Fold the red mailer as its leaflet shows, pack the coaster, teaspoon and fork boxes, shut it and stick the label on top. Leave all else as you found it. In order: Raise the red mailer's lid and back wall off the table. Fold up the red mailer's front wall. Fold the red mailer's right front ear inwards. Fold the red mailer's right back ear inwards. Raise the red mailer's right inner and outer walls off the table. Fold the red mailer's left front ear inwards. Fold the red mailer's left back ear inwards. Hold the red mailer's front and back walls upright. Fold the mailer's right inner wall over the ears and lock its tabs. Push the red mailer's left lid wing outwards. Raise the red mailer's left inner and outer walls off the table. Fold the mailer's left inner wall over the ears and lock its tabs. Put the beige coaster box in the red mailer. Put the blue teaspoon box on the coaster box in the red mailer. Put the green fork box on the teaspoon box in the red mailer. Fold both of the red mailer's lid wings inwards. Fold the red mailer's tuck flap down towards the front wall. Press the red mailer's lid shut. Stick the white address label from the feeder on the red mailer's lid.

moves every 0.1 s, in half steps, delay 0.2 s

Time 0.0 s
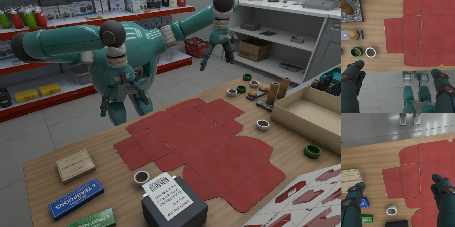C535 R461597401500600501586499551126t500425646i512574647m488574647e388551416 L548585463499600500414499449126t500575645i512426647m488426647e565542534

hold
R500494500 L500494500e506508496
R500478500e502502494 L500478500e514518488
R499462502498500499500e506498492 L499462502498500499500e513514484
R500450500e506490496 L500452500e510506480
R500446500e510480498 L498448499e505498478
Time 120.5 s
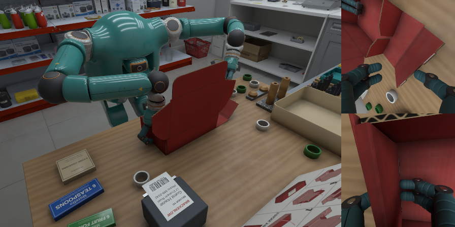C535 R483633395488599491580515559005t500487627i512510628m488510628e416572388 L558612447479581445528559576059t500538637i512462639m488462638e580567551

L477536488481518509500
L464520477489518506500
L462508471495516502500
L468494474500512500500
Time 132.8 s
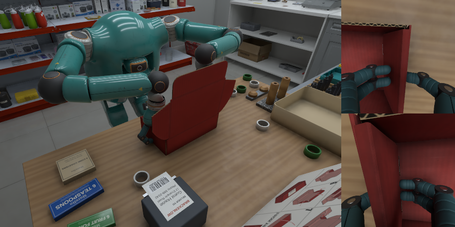C535 R483633395488599491580515559005t500487627i512510628m488510628e416572388 L530621431500600500580500560022t500519629i512480630m488480630e569569494

Lt500499499i500504499
Lt500498499
hold
hold
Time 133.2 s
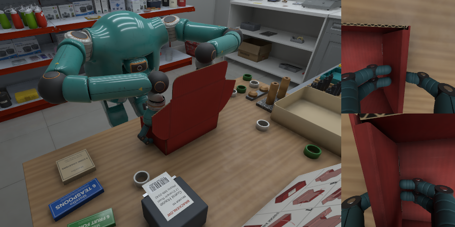C535 R483633395488599491580515559005t500487627i512510628m488510628e416572388 L531621431500600500580500560021t500519629i512480630m488481630e569568494

Lm500503499
L502502496m500502499
L498502495t500499500i500501500m500501500
L493506491t500501500i500499500m500499500
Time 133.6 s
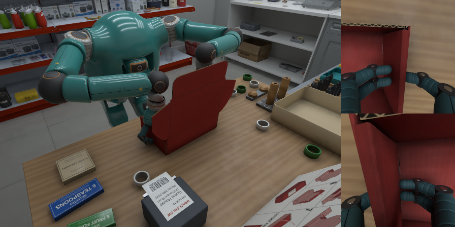C535 R483633395488599491580515559005t500487627i512510628m488510628e416572388 L531621431500600500580500560020t500518628i512481631m488481630e569568494

L491514490t500502500i500497500m500497500
L490524492t500500499i500499500m500499500
L490530492t500499500i500498500m500498500
L492528492t500503500i500495500m500495500
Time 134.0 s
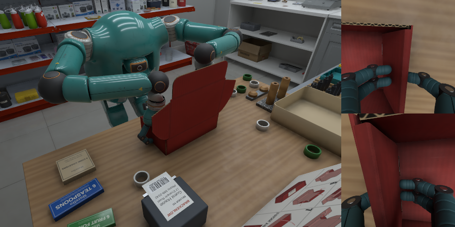C535 R483633395488599491580515559005t500487627i512510628m488510628e416572388 L530621430500600500580500560024t500521629i512480630m488480630e568569493

L494524493t500507502i500490500m500490500
L497520497t500501500i500496500m500495500
L504514502
L509508504t500496500i500499500m500503501
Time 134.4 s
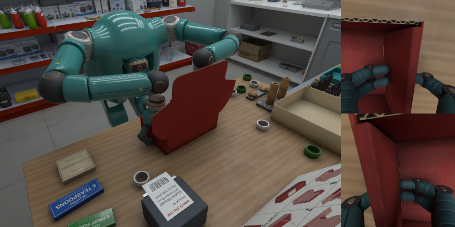C535 R483633395488599491580515559005t500487627i512510628m488510628e416572388 L529626429500600500580500560035t500527629i512475630m488475630e568571492

L509506504m500504500
L509504504t500496499i500502499m500502499
L511504505t500496498i500503499
L509502504t500497499m500502499
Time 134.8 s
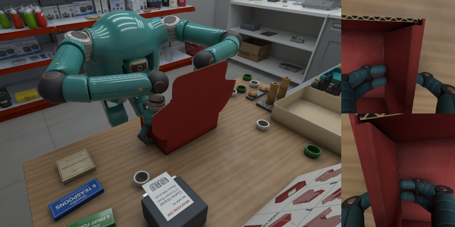C535 R483633395488599491580515559005t500487627i512510628m488510628e416572388 L529627430500600500580500560036t500525630i512472631m488473631e568572493

L506502500
hold
hold
hold
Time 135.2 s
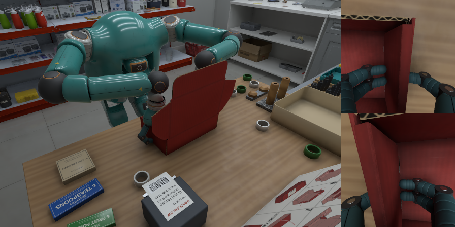C535 R483633395488599491580515559005t500487627i512510628m488510628e416572388 L531628431500600500580500560032t500522628i512473630m488473630e569572495

hold
Li500502500
hold
Lm500502499
Lt500499499i500503499m500503499
Lt500498499
Lt500498499i500504499m500504499
